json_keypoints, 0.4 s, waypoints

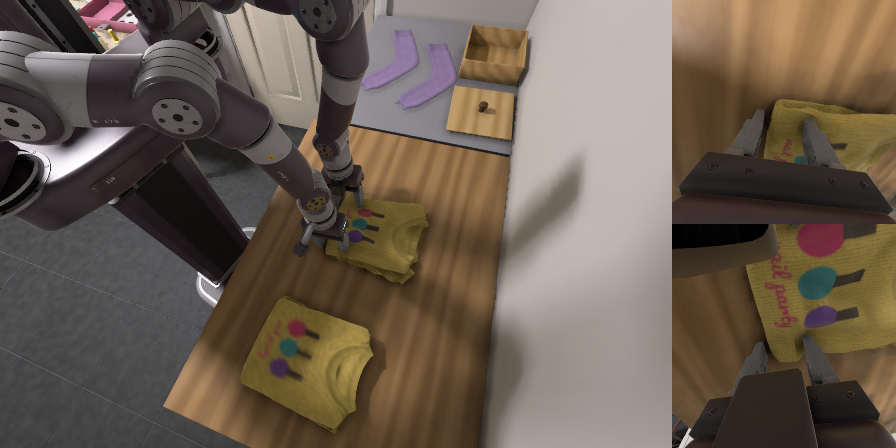R 414 117 25, 12 3 -99, 95 28 12, 53. L 376 247 26, 13 3 -99, 95 27 14, 54. Base. Camera 647 -128 728, -32 37 -87, 83 56 -7
{"right": {"points": [400.0, 112.9, 144.0, 379.5, 106.5, 20.4, 448.9, 126.6, 29.3]}, "left": {"points": [360.3, 243.4, 144.7, 411.6, 257.1, 30.9, 341.1, 237.1, 20.7]}, "base": [0.0, 0.0, 0.000]}

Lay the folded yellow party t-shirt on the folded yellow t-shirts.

{"right": {"points": [399.2, 112.7, 140.9, 378.7, 106.2, 17.4, 448.2, 126.2, 26.2]}, "left": {"points": [360.9, 243.2, 142.0, 412.3, 257.0, 28.3, 341.9, 237.0, 18.1]}, "base": [0.1, 0.0, 0.000]}
